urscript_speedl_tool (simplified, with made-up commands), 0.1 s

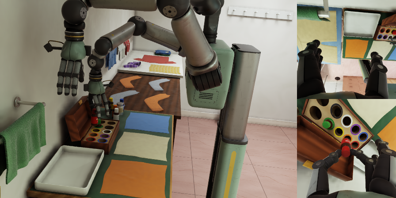R -213 552 1375, 0 100 -1, 64 -1 -77, 17, tips 0 -20 144, 23 78 145, 0 15 146, -23 78 145. L -223 311 989, 0 100 0, 9 0 100, 126, tips 0 76 145, 23 -74 147, 0 -74 147, -23 -74 147. Base. Camera 733, 3 33 94, 100 -8 0

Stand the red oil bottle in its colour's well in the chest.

right: speedl(in_tool([-0.098, 0.110, 0.007, 0.00, 0.00, 0.00]), a=5)
right: rq_move(251)
right: set_thumb([0.000, 0.000, 0.000])
right: set_index([0.000, 0.000, 0.000])
right: set_middle([0.000, 0.000, 0.000])
right: set_ring([0.000, 0.000, 0.000])
left: speedl(in_tool([0.000, 0.000, 0.000, 0.00, 0.00, 0.00]), a=5)
left: rq_move(0)
left: set_thumb([0.000, 0.000, 0.000])
left: set_index([0.000, 0.000, 0.000])
left: set_middle([0.000, 0.000, 0.000])
left: set_ring([0.000, 0.000, 0.000])
set_base([0.000, 0.000, 0.00])
